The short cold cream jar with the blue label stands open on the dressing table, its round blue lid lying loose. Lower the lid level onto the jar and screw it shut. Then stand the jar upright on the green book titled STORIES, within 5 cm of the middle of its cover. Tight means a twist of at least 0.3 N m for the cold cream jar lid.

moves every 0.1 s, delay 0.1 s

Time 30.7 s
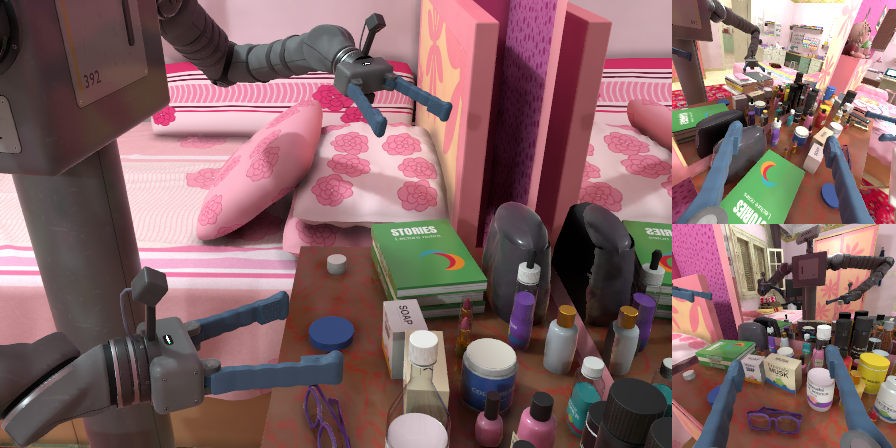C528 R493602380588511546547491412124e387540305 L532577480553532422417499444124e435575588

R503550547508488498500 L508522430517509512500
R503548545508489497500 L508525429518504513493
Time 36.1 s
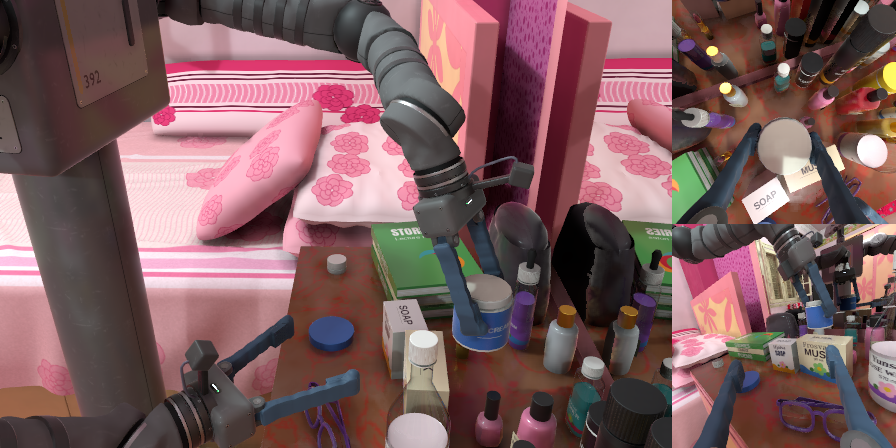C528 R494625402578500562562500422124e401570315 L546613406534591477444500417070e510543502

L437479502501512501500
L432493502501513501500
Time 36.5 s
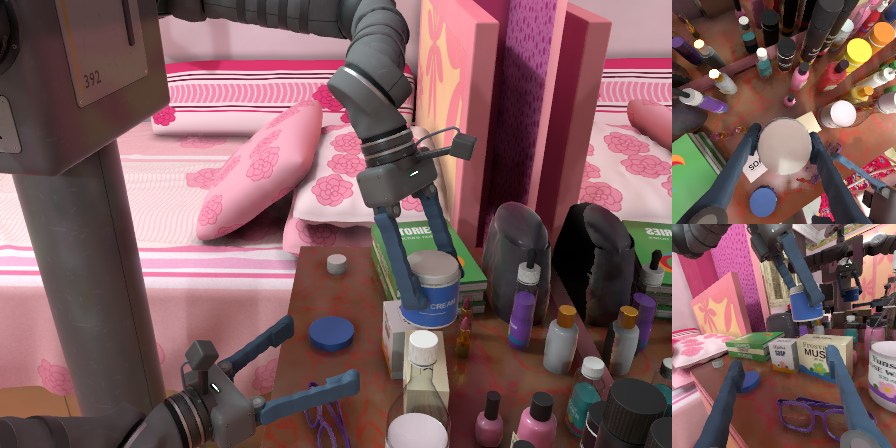C528 R494625402578500562562500422124e401570315 L527606406531591474435500424070e512538506

L439514494500508501500
L446519491500506500500
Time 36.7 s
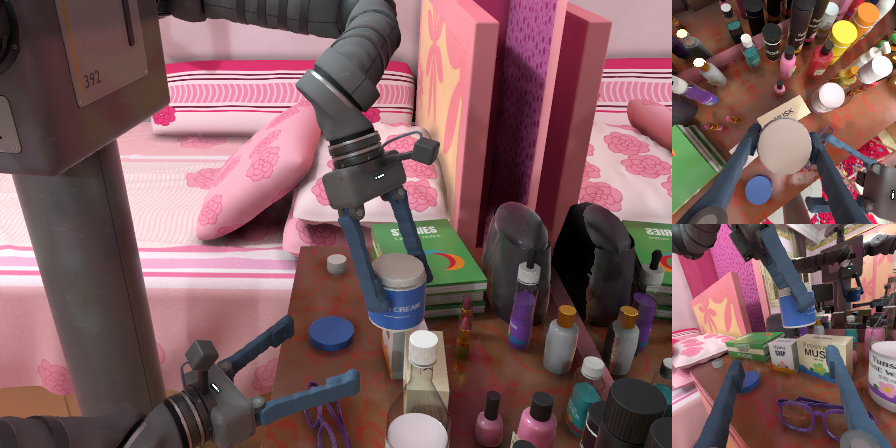C528 R494625402578500562562500422124e401570315 L517607406529592472430500428070e511538506

L451523487
L455526485e494509471
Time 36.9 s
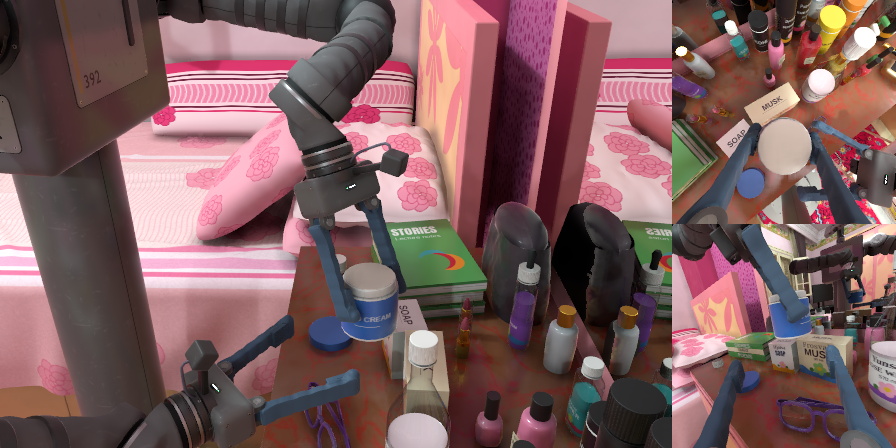C528 R494625402578500562562500422124e401570315 L509611404528592471428500430070e511540504

L458527484500501501500e494500467
L465524486e495493469
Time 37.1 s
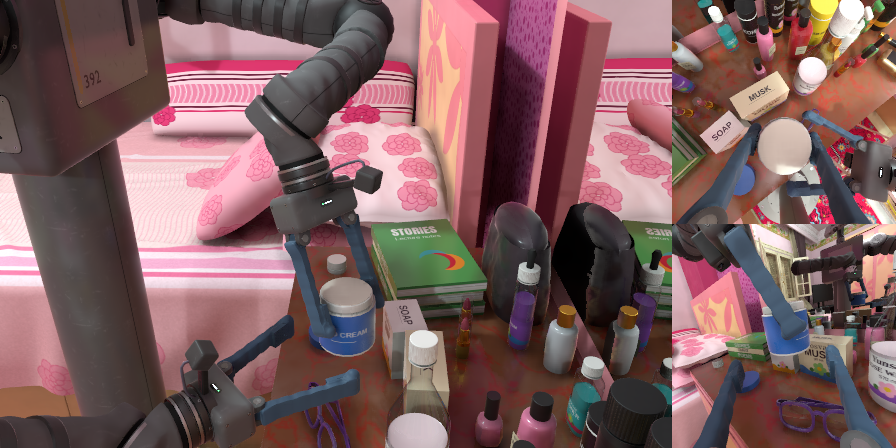C528 R494625402578500562562500422124e401570315 L502615402528592471428500431070e510542500

L473519489e495495475
L482513493
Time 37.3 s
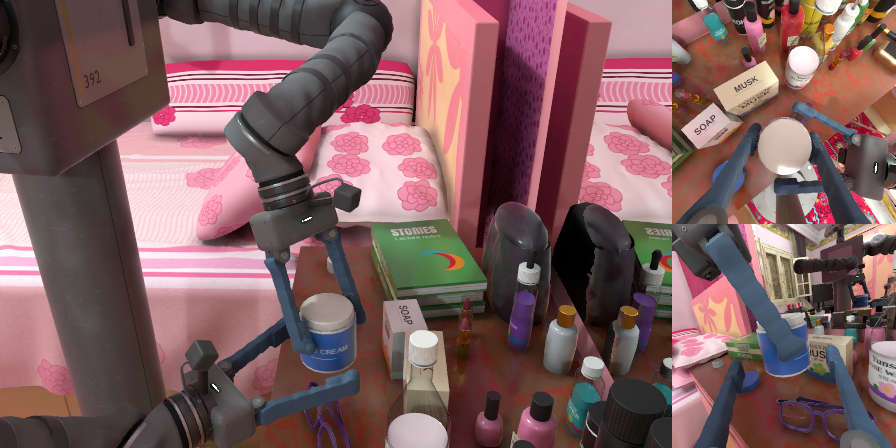C528 R494625402578500562562500422124e401570315 L496619399528592471427500431070e509541495

L489507496
hold
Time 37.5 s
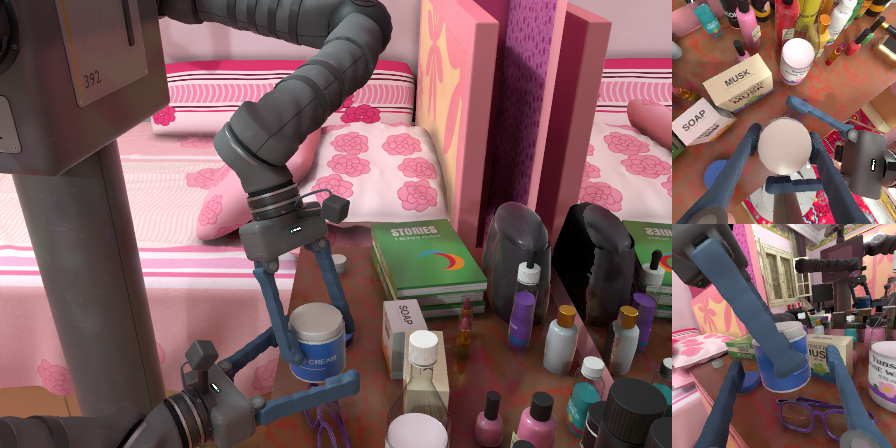C528 R494625402578500562562500422124e401570315 L493621398527592471427500431070e509541492

hold
hold
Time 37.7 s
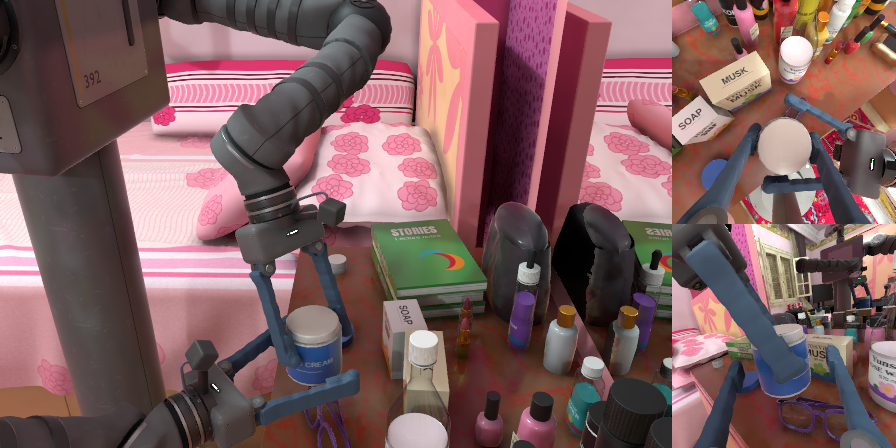C528 R494625402578500562562500422124e401570315 L493621398527592471427500431070e508541491

hold
R500500500501500500460
R500500500501500500460
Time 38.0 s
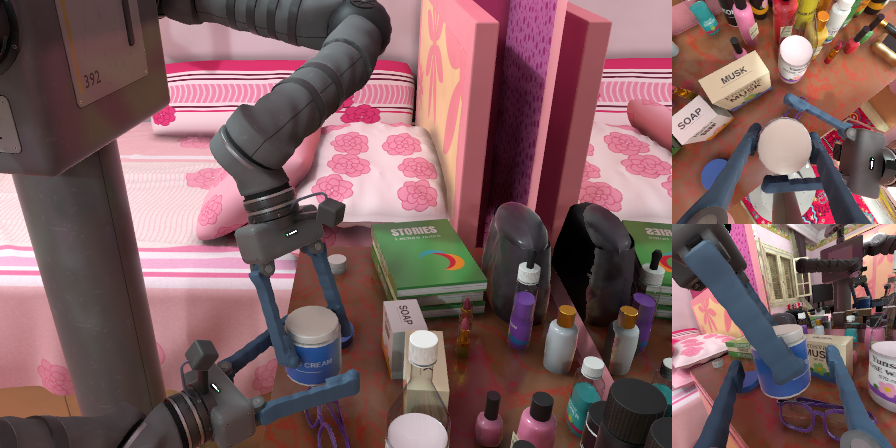C528 R494625402578500562562500422124e401570315 L492621398527592471427500431070e508541491

R500500500500500500460
hold
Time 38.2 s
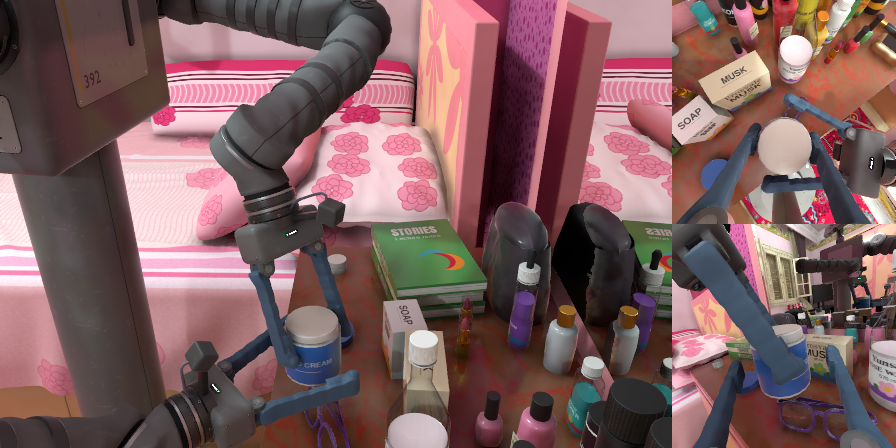C528 R494625402578500562562500422119e401570315 L492621398527592471427500431070e508541491

R500500500500500500460
R500500500500500500460
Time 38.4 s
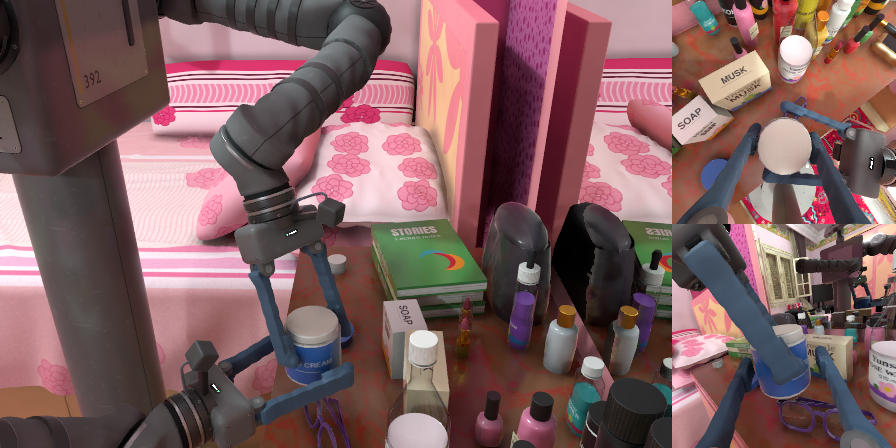C528 R494625402578500562562500422084e401570315 L492621398527592471427500431070e508541491

R500500500500500500460
R500500500500500500460
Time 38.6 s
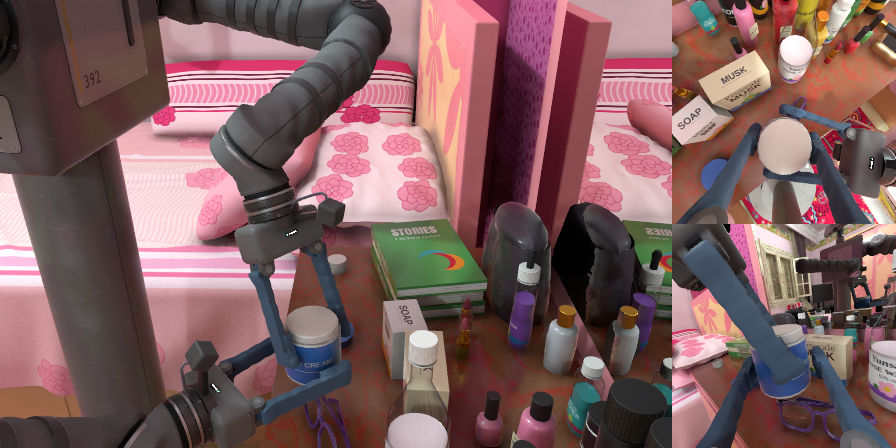C528 R494625402578500562562500422084e401570315 L492621398527592471427500431070e508541491

R500500500500500500460
R500500500500500500460
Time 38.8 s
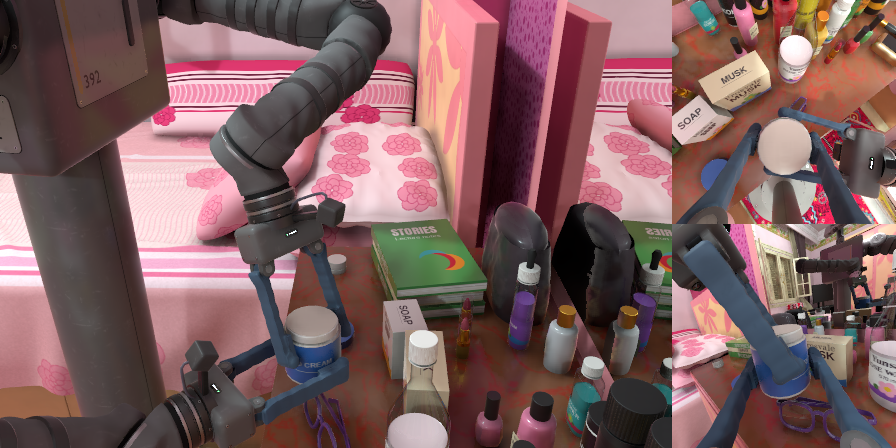C528 R494625402578500562562500422068e401570315 L493621398527592471427500431070e508541491

R500500500500500500490 L500500500500500500524
R500500500500500500490
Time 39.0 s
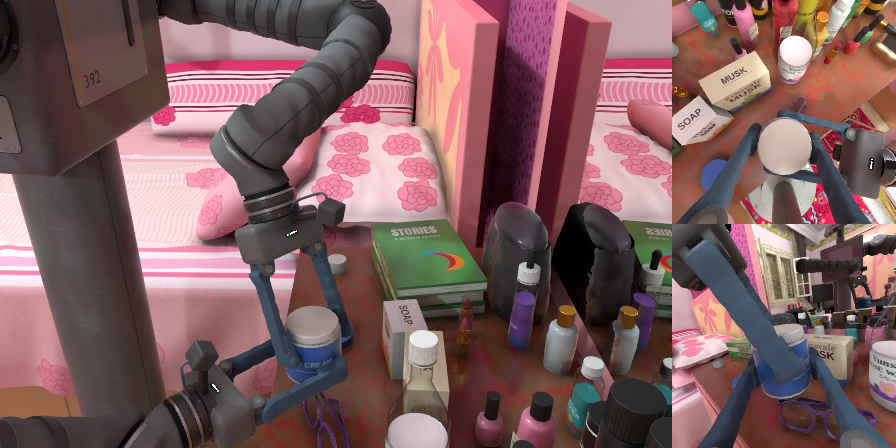C528 R494625402578500562562500422068e401570315 L493621398527592471427500431070e508541491

R500500500500500500490
R500499500
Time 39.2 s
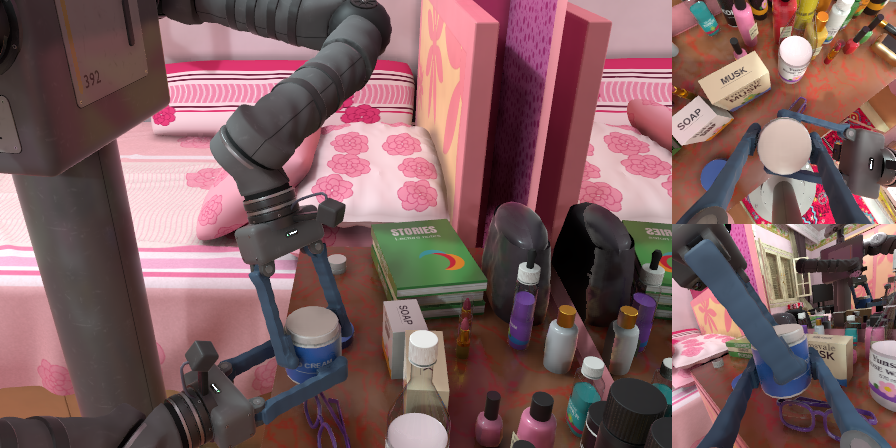C528 R494625402578500562562500422068e401570315 L493621398527592471427500431081e508542491

hold
hold
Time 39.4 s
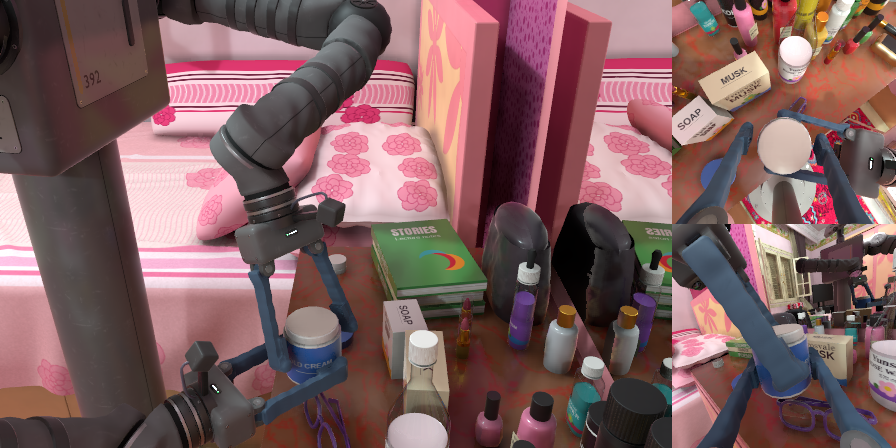C528 R494625402578500562562500422067e401570315 L493621398527592471427500431094e508541491

L499498501
L496487504
L493473509500499500500
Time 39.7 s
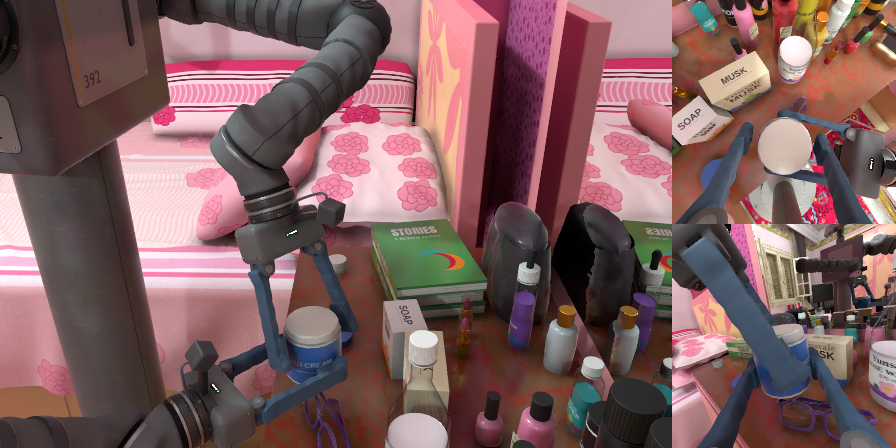C528 R494625402578500562562500422067e401570315 L493621398527592471427500431094e508541491

L492461519501496502500
L492457530502492504500
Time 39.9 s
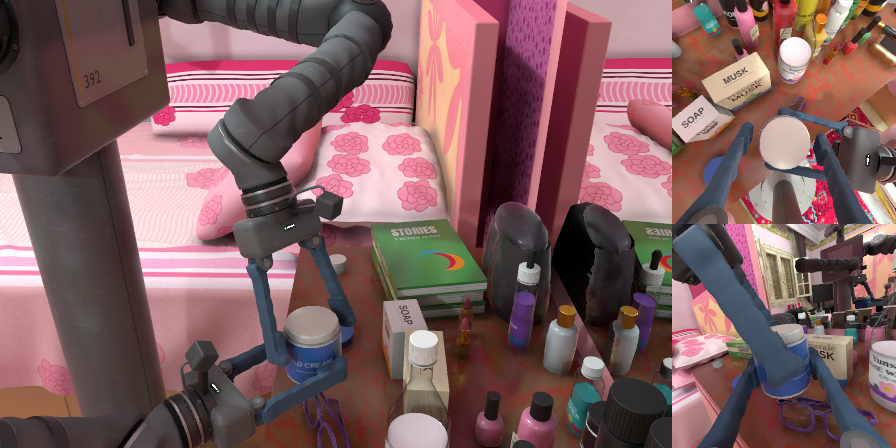C528 R494625402578500562562500422067e401570315 L492618399527592471427500431094e509539491

L498469539503486507500
L504485545503482510500
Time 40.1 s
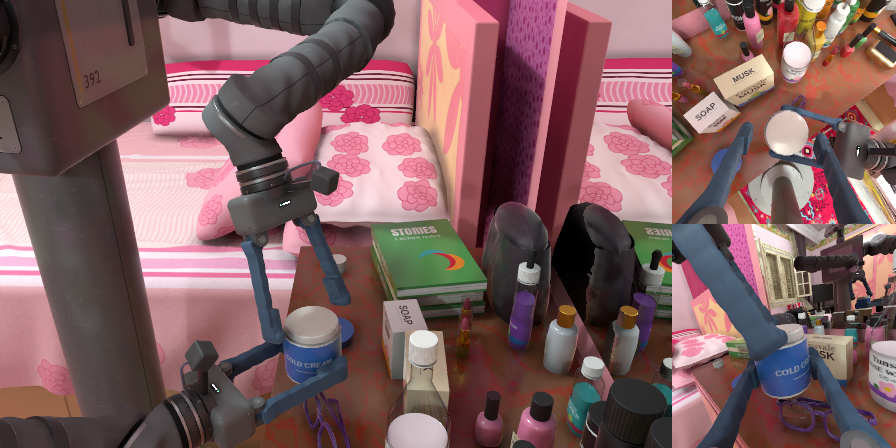C528 R494625402578500562562500422067e401570315 L490612403527592472430499429094e510535494

L509499548504479512500
L512506549504477512500
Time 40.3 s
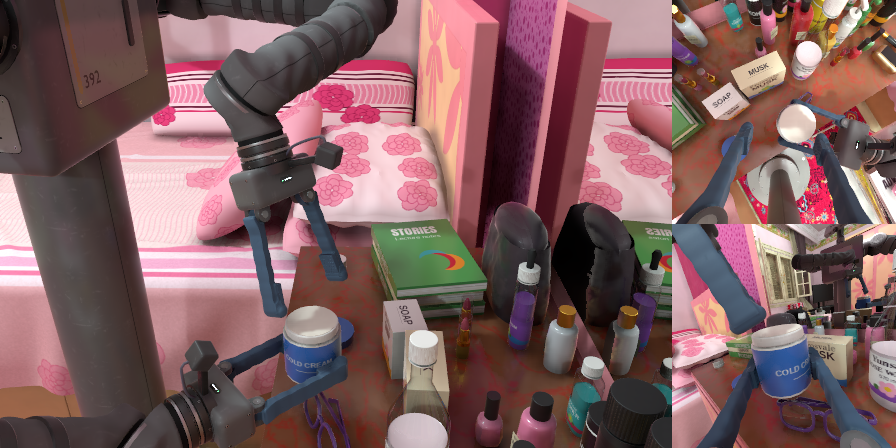C528 R494625402578500562562500422067e401570315 L490608409525594475436497423094e511533499

L511509548504477512500
L511512546504477512500
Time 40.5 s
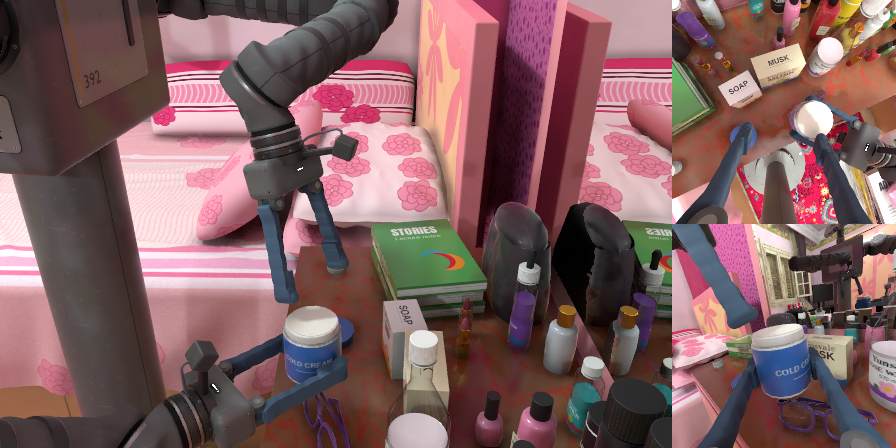C528 R494625402578500562562500422067e401570315 L492608417521596480446494416094e512534505

L510517543504476512500
L508523539504476511500
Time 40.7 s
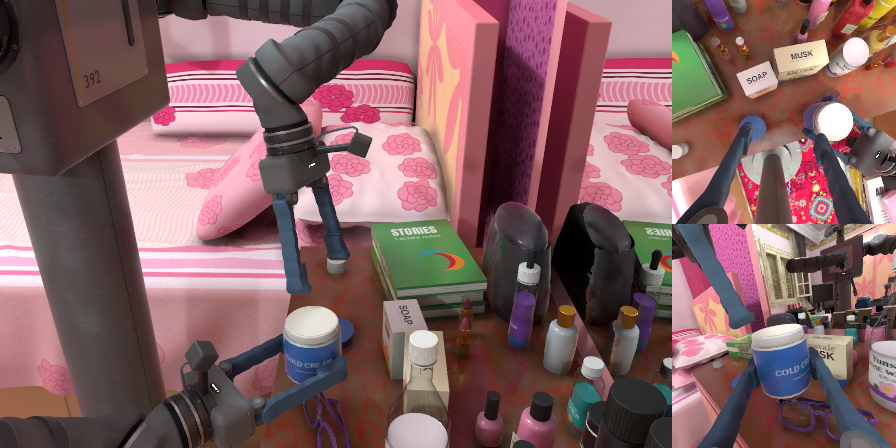C528 R494625402578500562562500422067e401570315 L494610424518597484457493410094e512536512

L507530533504476510500
L506537528504476509500
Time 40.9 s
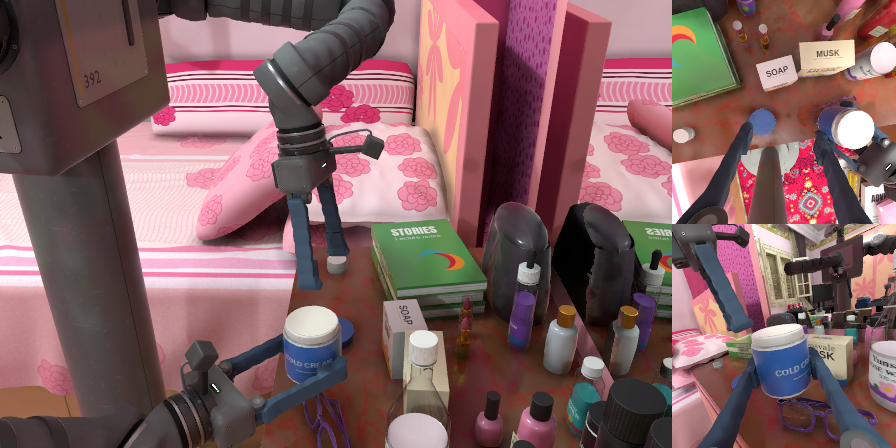C528 R494625402578500562562500422067e401570315 L495613430513598488470492405094e512539518

L504544522505475508500
L503550517505475507500
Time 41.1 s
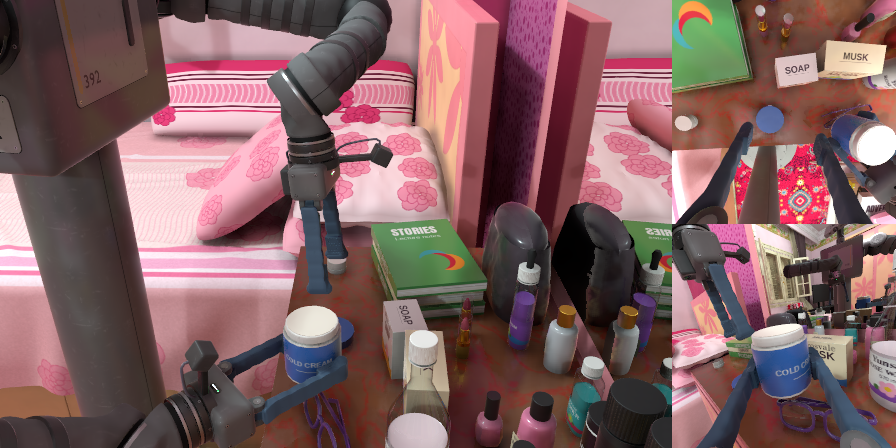C528 R494625402578500562562500422067e401570315 L496618435509599491483493402094e511543521

L501553513505475506500
L501552511504477506500
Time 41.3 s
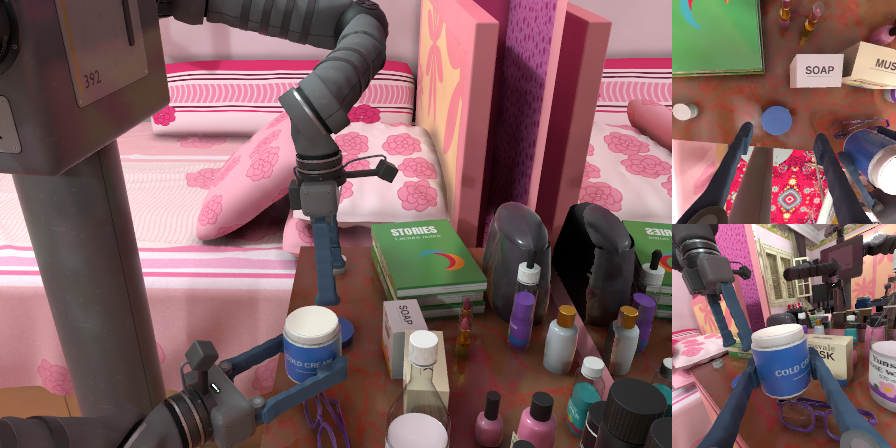C528 R494625402578500562562500422067e401570315 L497627438505600496500496400094e508551523

L500544508503481504500
L500534506502486503500
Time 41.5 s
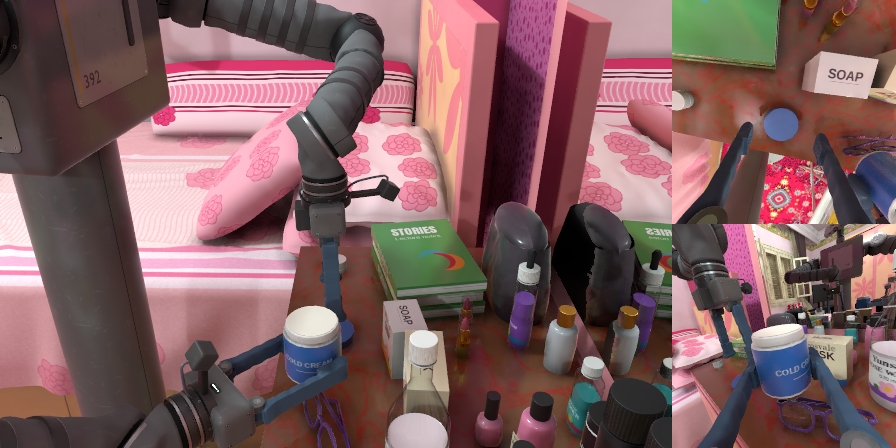C528 R494625402578500562562500422067e401570315 L497636440502600498512498401094e506556523

L500522504501491502500
L500512502501494501500
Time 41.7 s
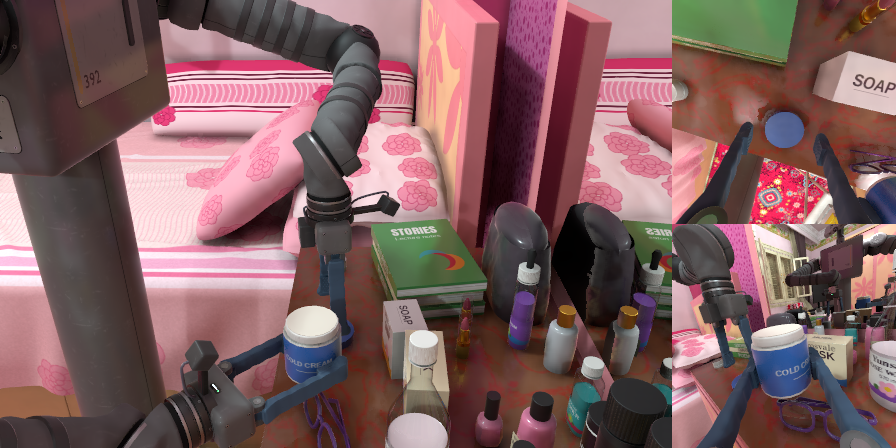C528 R494625402578500562562500422067e401570315 L497641441501600500520499402094e505559523

L500506501
hold
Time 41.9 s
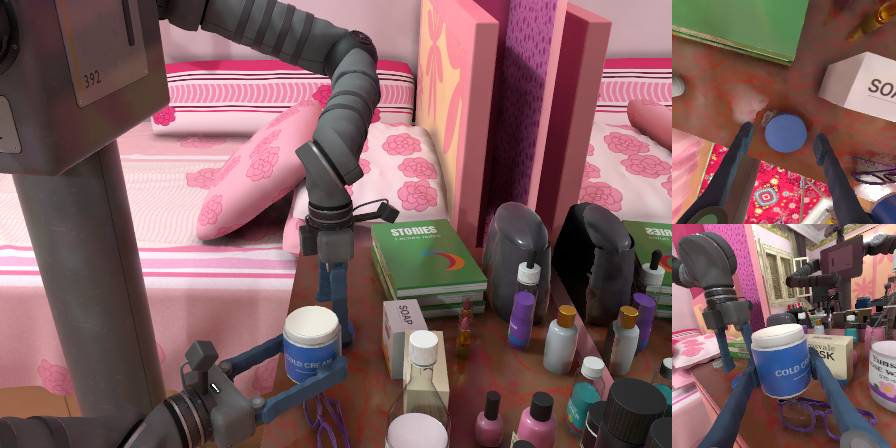C528 R494625402578500562562500422067e401570315 L497643441500600500522500403094e505560523

hold
hold
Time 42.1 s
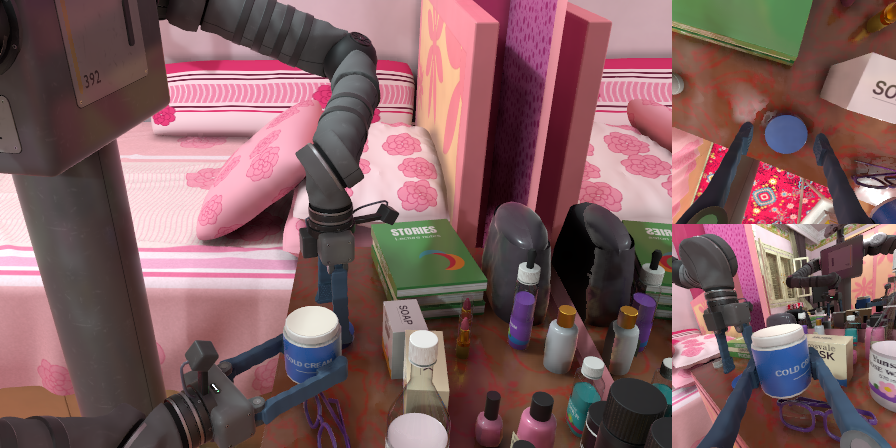C528 R494625402578500562562500422067e401570315 L497643441500600500524500403094e505560523

hold
L499506499
L499512498
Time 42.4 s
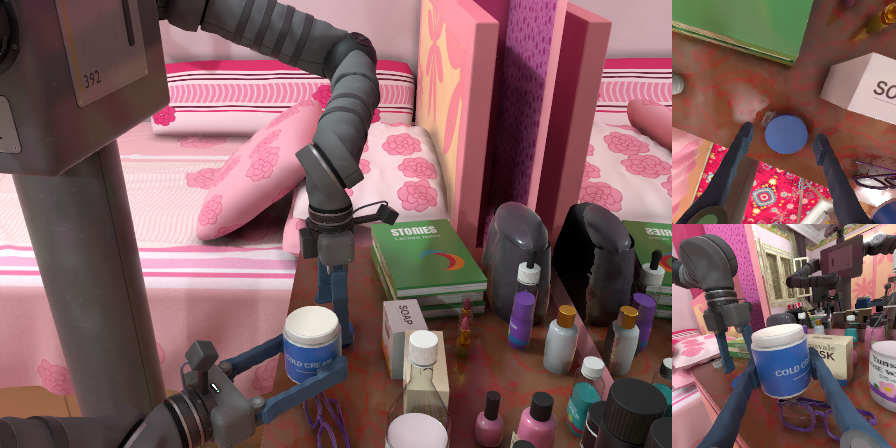C528 R494625402578500562562500422067e401570315 L497643441500600500524500403094e505560522

L498517497
L498517497
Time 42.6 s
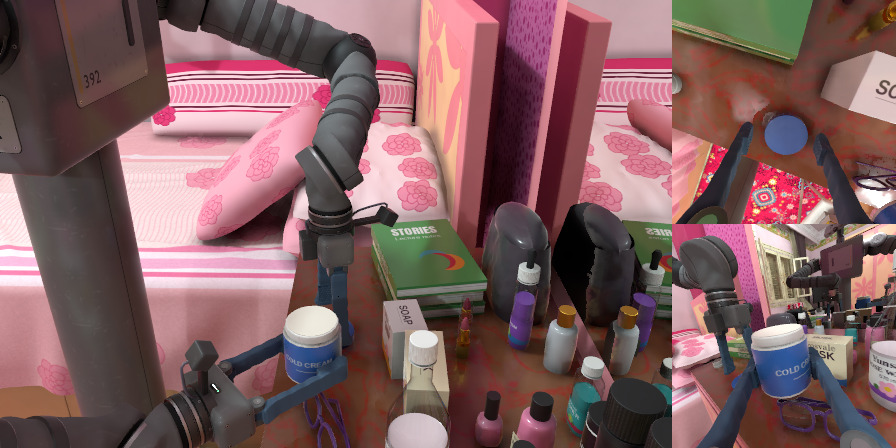C528 R494625402578500562562500422067e401570315 L497644441500600500524500403094e504561522

L498512498
hold
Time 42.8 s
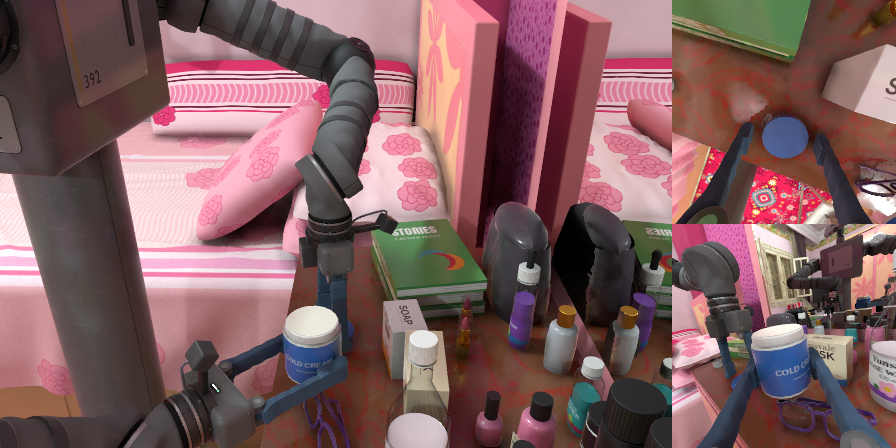C528 R494625402578500562562500422067e401570315 L496647441500600500524500403094e504563521

hold
L500501499499500500460
